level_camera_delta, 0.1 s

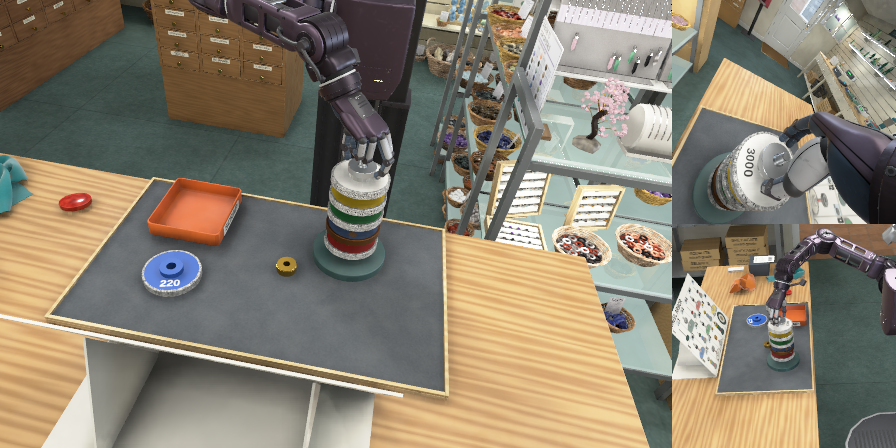R 88 436 653, 0 100 0, 79 0 -61, 53, tips 13 7 105, 20 73 105, 5 73 105, -8 34 55, -18 33 50. Base. Camera 661, 6 66 75, 100 -10 0

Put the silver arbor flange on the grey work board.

R500504500500500500499t499500500i500499500m500498500l500500500 B500500500
